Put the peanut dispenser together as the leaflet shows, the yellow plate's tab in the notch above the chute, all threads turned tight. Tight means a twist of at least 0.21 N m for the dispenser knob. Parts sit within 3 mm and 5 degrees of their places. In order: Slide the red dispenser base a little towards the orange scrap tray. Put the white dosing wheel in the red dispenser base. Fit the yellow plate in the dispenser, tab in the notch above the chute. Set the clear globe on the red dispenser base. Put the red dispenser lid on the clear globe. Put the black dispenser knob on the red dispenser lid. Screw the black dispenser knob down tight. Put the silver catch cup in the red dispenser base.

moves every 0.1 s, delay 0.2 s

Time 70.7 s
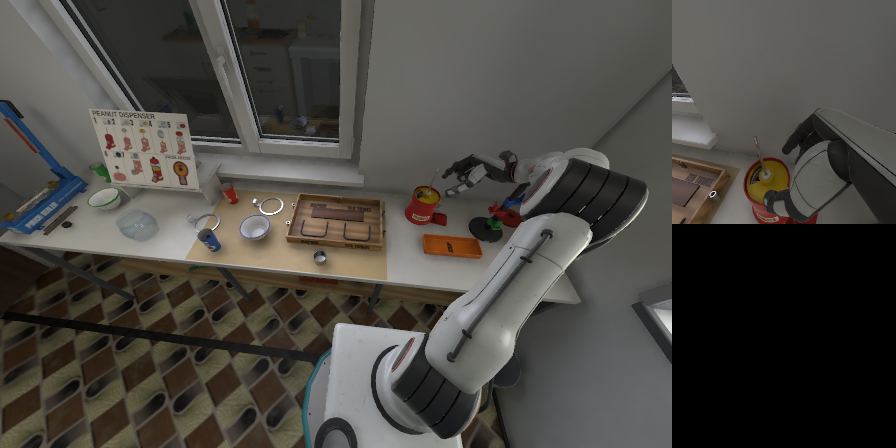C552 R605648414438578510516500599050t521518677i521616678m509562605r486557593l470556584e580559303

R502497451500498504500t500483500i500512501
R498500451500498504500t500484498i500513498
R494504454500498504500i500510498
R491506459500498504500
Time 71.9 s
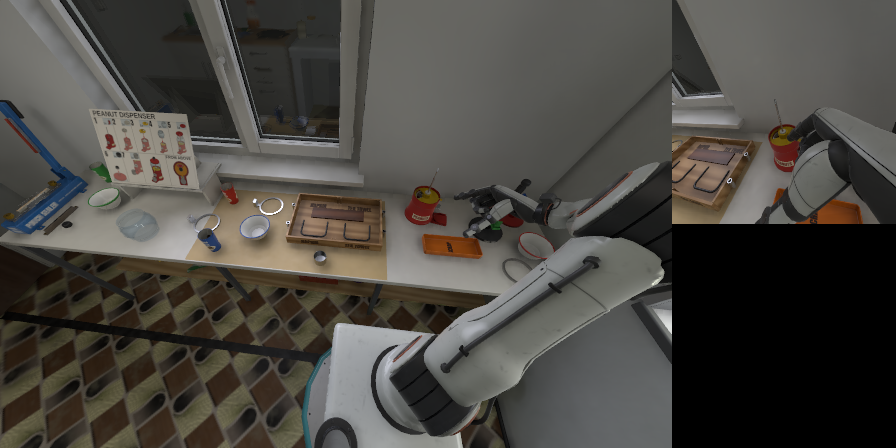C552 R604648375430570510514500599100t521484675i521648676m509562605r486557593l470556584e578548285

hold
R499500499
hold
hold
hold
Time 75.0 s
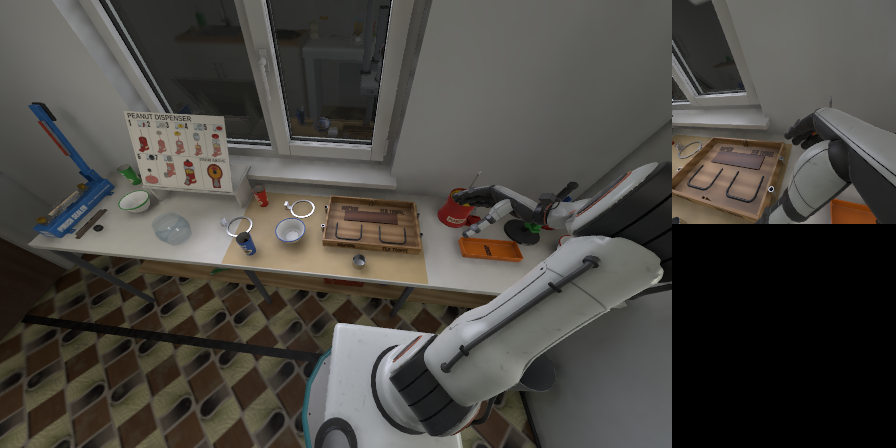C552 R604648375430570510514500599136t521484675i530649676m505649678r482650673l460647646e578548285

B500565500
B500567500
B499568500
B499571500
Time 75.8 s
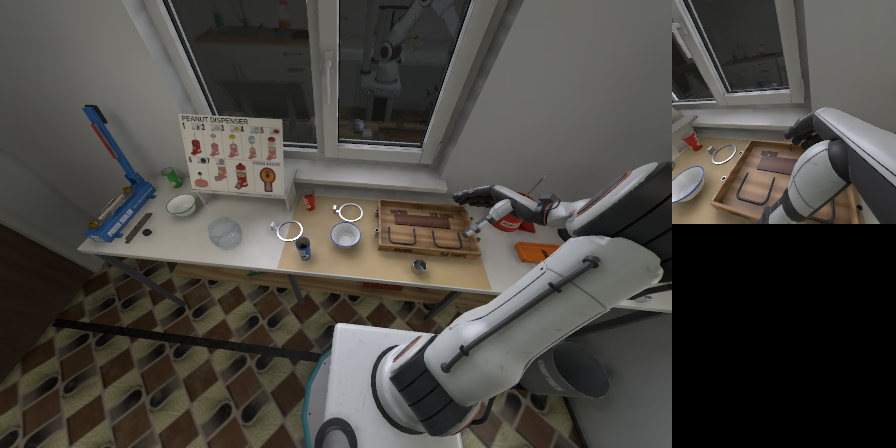C552 R604648375430570510514500599136t521484675i530649676m505649678r482650673l460647646e582548285

B499574500
B499575500
B500574500
B500573499
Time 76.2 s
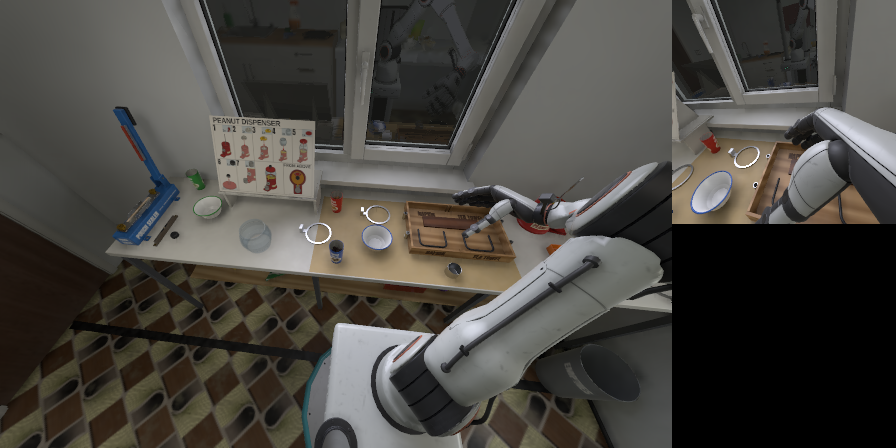C552 R604648375430570510514500599136t521484675i530649676m505649678r482650673l460647646e582548285

B500571499
B499570500
B499568500
B500567500
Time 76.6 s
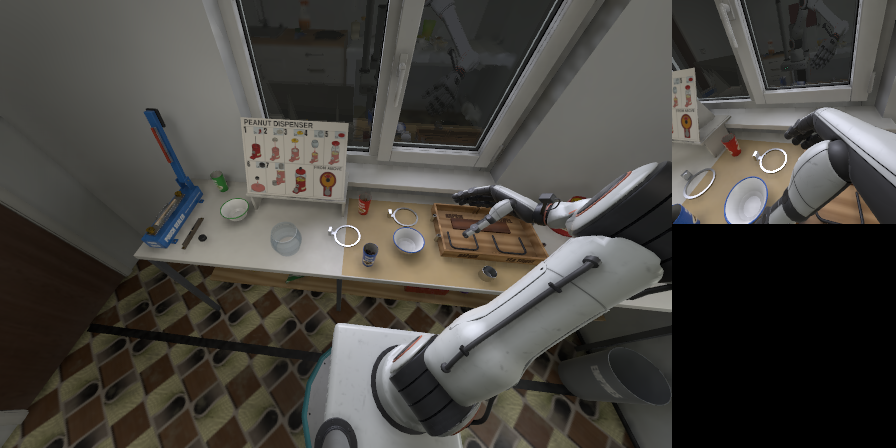C552 R604648375430570510514500599136t521484675i530649676m505649678r482650673l460647646e578548285

B500563500
B500560500
B499559500
B500554500
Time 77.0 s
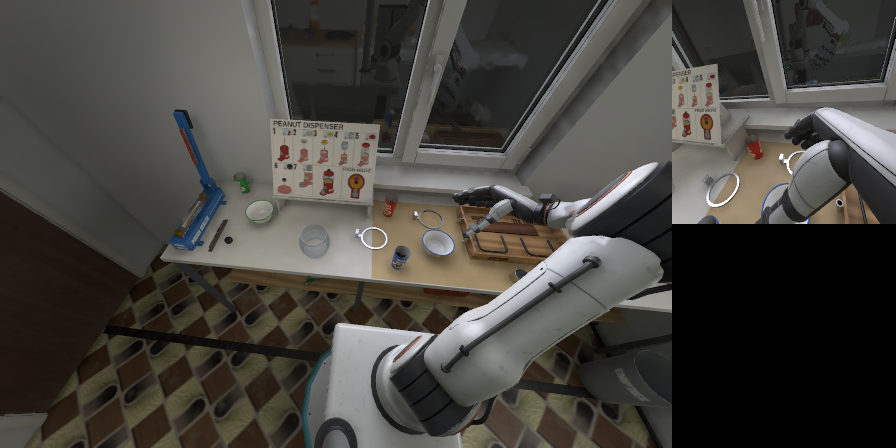C552 R604648375430570510514500599136t521484675i530649676m505649678r482650673l460647646e581548285

B500551499
B500548499
B499544500
B499539500
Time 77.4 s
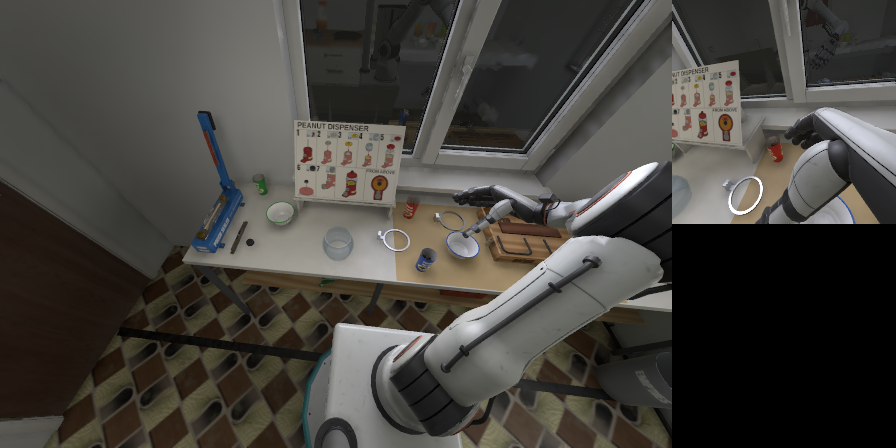C552 R604648375430570510514500599136t521484675i530649676m505649678r482650673l460647646e581548285

B500535500
B500530500
B500525500
B500520500
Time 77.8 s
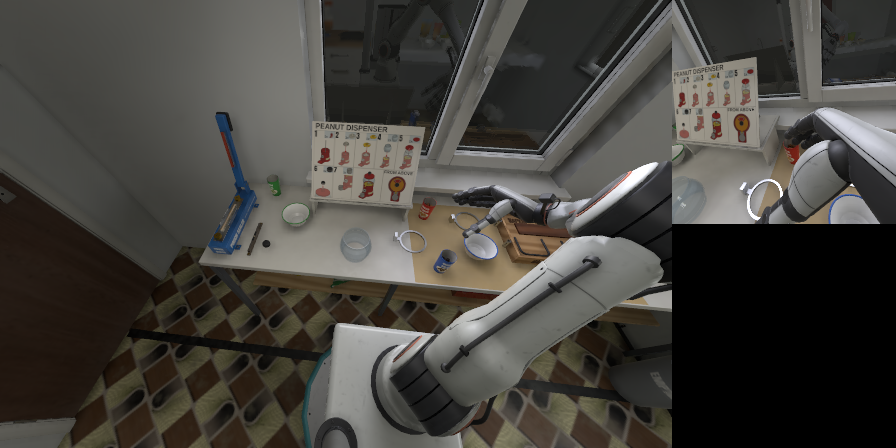C552 R604648375430570510514500599136t521484675i530649676m505649678r482650673l460647646e580548285

B500515500
B500511500
B500506500
hold
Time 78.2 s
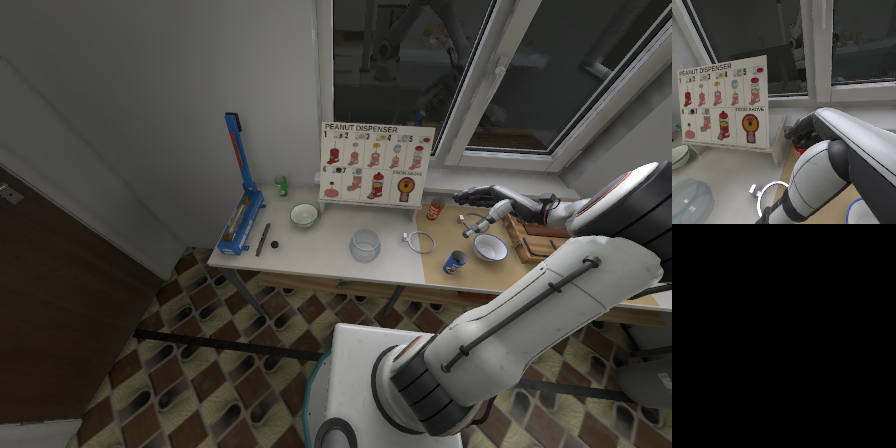C552 R604648375430570510514500599136t521484675i530649676m505649678r482650673l460647646e579548285

hold
hold
hold
hold
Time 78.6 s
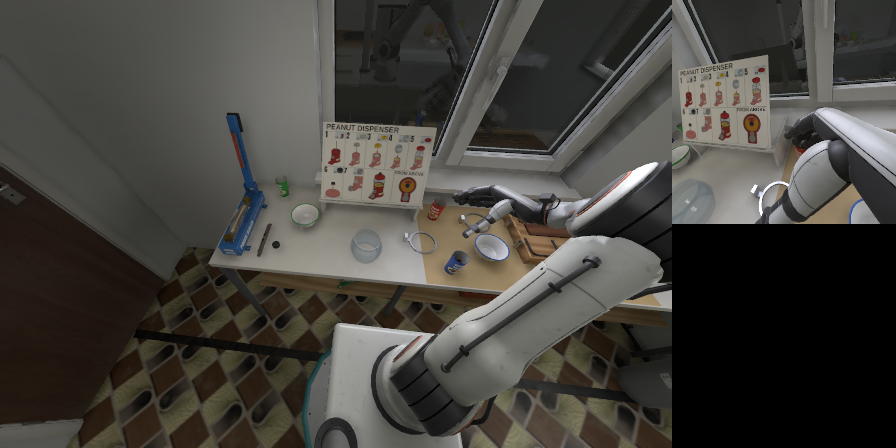C552 R604648375430570510514500599136t521484675i530649676m505649678r482650673l460647646e578548286

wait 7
R494501495
R488504490500500501500
R479508484501500503500
R471511480501499504500
R464514480500499505500
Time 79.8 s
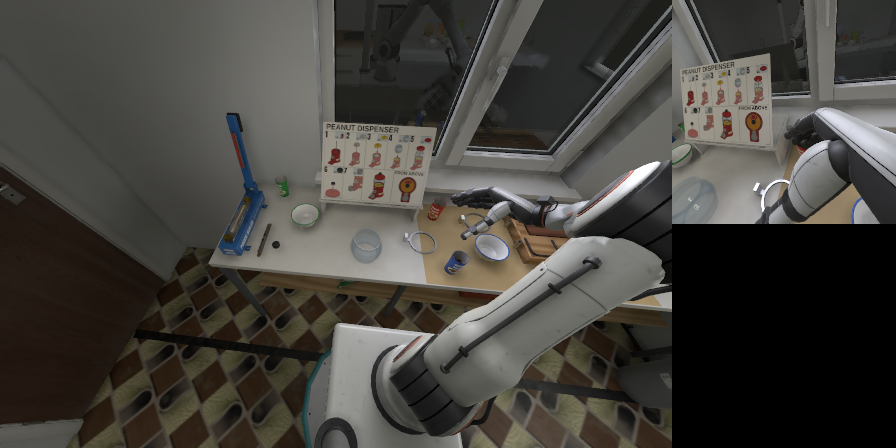C552 R601649373429570510514500599136t521484675i530649676m505649678r482650673l460647646e577547285

R461515483500499505500
R459516488500499505500
R459517493500499504500
R459518497500499504500
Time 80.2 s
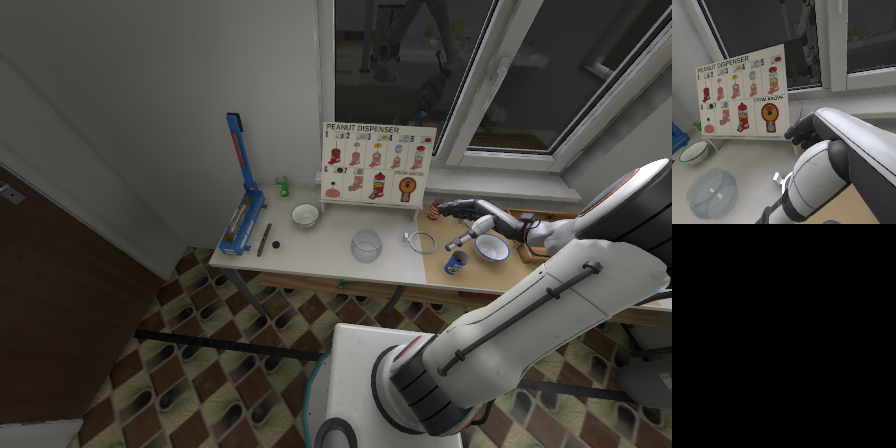C552 R587655366425565511514500599136t521484675i530649676m505649678r482650673l460647646e574544283

R459518500500499503500
R460518501500499502500
R464517500500499502500
R473513500500500502500
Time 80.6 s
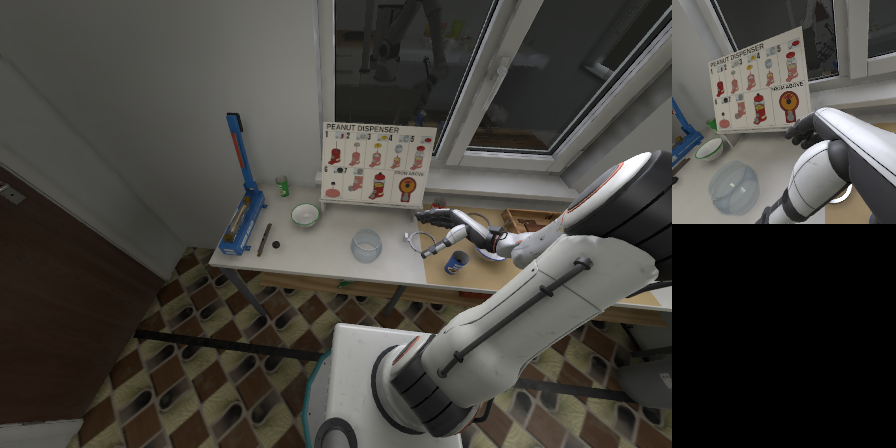C552 R569662364421561510512500599136t521484675i530649676m505649678r482650673l460647646e571544285

R483508500
R492503500
hold
hold
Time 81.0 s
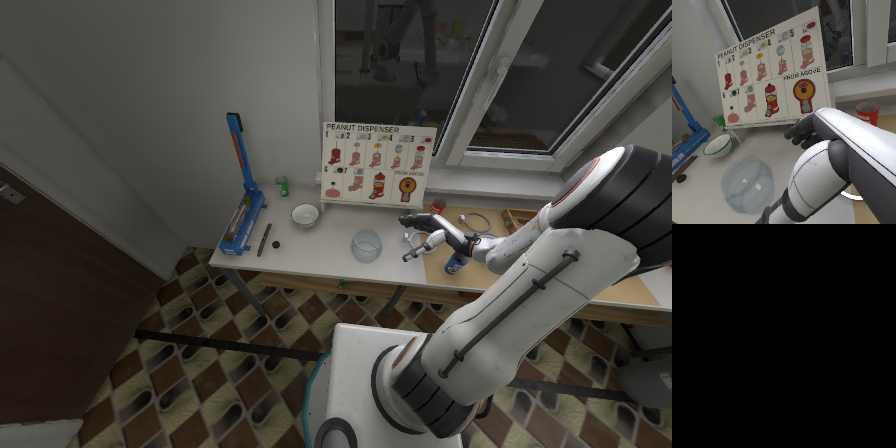C552 R557668365420559509512500599136t521484675i530649676m505649678r482650673l460647646e570545289

hold
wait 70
R496502501
R491506502
R484512505
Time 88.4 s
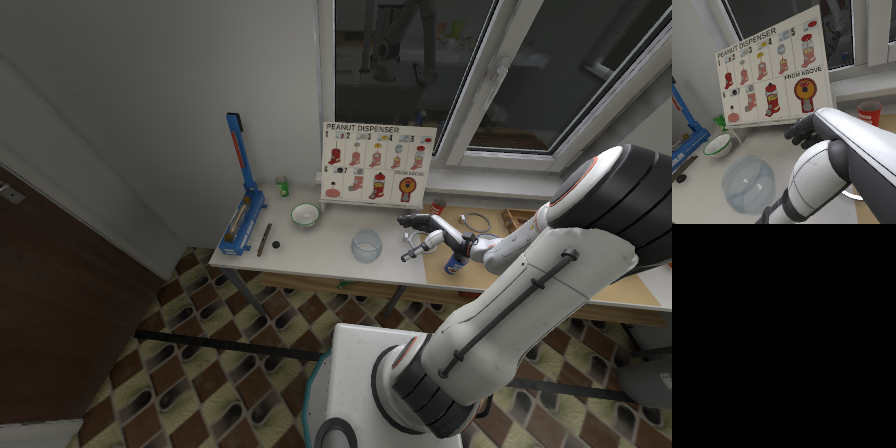C552 R556668365420559509512500599136t521484675i530649676m505649678r482650673l460647646e570545289

R479517507
R477518507
R476517505
R478515503
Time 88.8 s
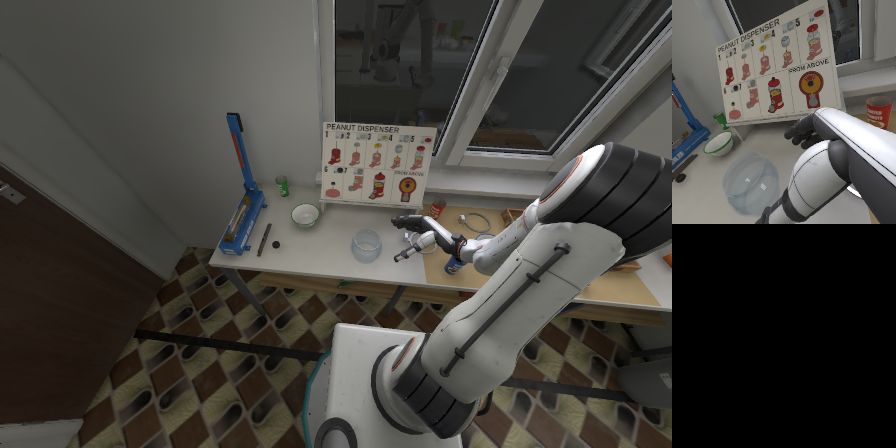C552 R551672367420559509512500599136t521484675i530649676m505649678r482650673l460647646e570547293

R480514501
R481513502
R481513502
R481513501
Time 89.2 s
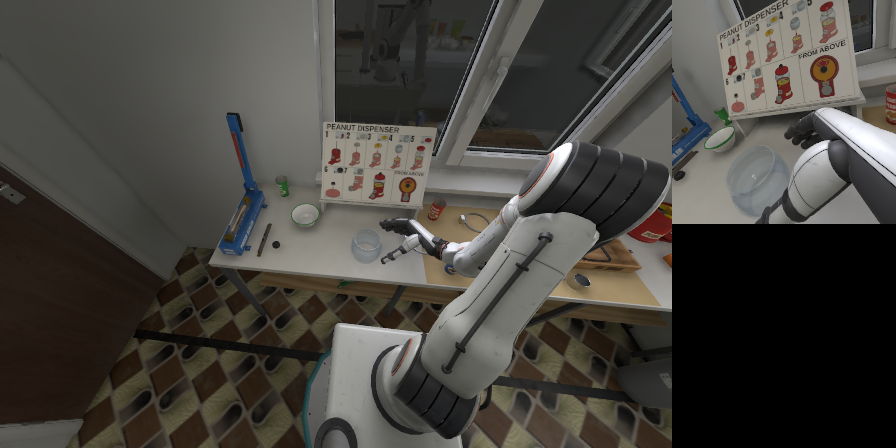C552 R540681369420559509511500599136t521484675i530649676m505649678r482650673l460647646e569550300

R482513500
R484511501
R486509501
R491506500
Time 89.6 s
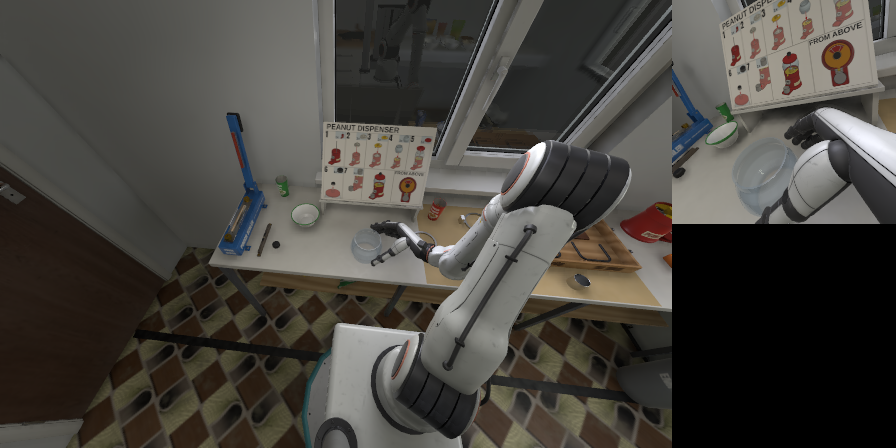C552 R532687370420559509512500599136t521484675i530649676m505649678r482650673l460647646e568554306

R495503499
hold
hold
hold
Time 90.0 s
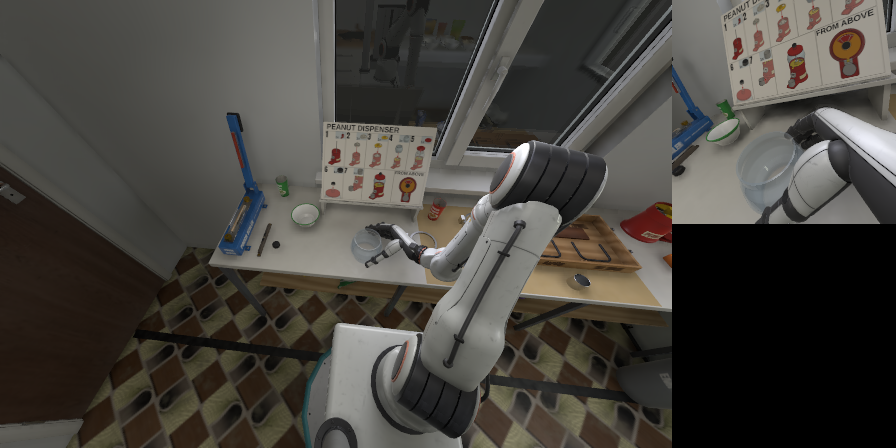C552 R528690371420559509512500599136t521484675i530649676m505649678r482650673l460647646e566556309

Rt500510502i500490502m500495500r500495500l500497502
hold
Rt500508501i500492501m500495500r500495500
R500499500t500499500i500496500m500495500r500495500l500497502
Ri500501500m500495500r500495500l500496502
